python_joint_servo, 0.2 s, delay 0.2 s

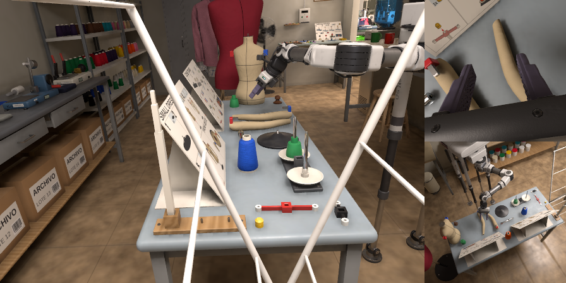R joints -20 97 90 114 115 62 -55, 697 -376 137, 43 -47 -78, -74 -67 0, 52. Torso joints 600. Base. Camera 1212 851 467, -22 -90 -38, -96 27 -8
arm.servo_j([-0.350, 1.690, 1.571, 1.983, 2.003, 1.074, -0.952])
arm.gripper.move(0.052)
torso.move(0.600)
base.move(0.000, 0.000, 0.000)

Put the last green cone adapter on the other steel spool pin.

arm.servo_j([-0.121, 1.645, 1.592, 1.713, 1.892, 0.929, -0.626])
torso.move(0.602)
